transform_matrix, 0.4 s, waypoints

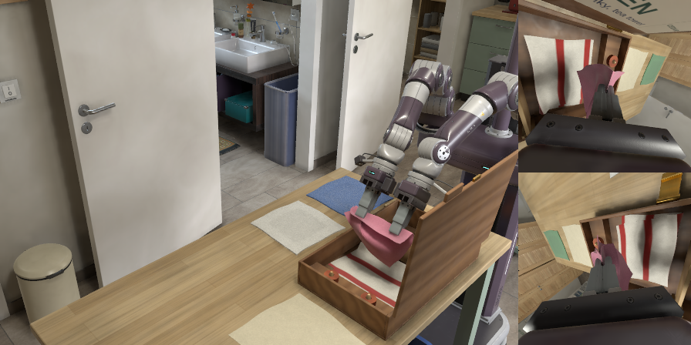R 694 -36 192, 58 0 -81, -81 1 -58, 4. L 697 72 193, 59 -1 -81, 81 -1 59, 3. Base. Camera 1715 617 953, -61 -63 -47, -72 70 0
right matrix: -0.009 -0.812 0.583 0.694 -1.000 0.011 0.000 -0.036 -0.007 -0.583 -0.812 0.192; gripper: 0.004
left matrix: 0.015 0.808 0.589 0.697 1.000 -0.014 -0.006 0.072 0.004 0.589 -0.808 0.193; gripper: 0.003
base: 0.000 0.000 0.000

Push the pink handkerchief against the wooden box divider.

right matrix: -0.009 -0.810 0.586 0.699 -1.000 0.012 0.000 -0.036 -0.007 -0.586 -0.810 0.175; gripper: 0.002
left matrix: 0.015 0.807 0.591 0.702 1.000 -0.014 -0.005 0.072 0.004 0.591 -0.807 0.176; gripper: 0.005
